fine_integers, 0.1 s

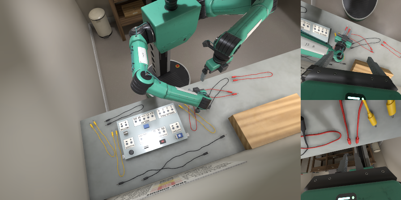R 488 -75 71, -69 22 -69, -30 -95 -1, 22. L 554 -47 346, 0 0 -100, 0 100 0, 110. Base. Camera 813 -467 1033, -38 10 -92, 46 88 -10
48818,-7471,7114,-27486,4202,11675,2225,55417,-4664,34601,4,-31405,-29,11000,0,0,0

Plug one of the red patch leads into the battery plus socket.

48698,-7511,5492,-27570,4295,11520,2225,55429,-4661,34596,4,-31415,-20,11000,0,0,0
